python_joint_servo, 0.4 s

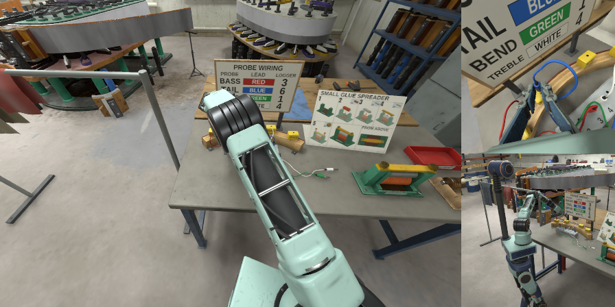R joints -51 60 -15 61 -42 37 84, 702 412 161, 72 -11 -69, -15 -99 0, 15. Torso joints 436. Base. Camera -6 163 711, 62 24 -74, 35 -94 0
arm.servo_j([-0.883, 1.055, -0.259, 1.070, -0.728, 0.649, 1.467])
arm.gripper.move(0.015)
torso.move(0.436)
base.move(0.000, 0.000, 0.000)

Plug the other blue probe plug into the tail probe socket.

arm.servo_j([-0.886, 1.071, -0.266, 1.070, -0.731, 0.636, 1.482])
arm.gripper.move(0.000)
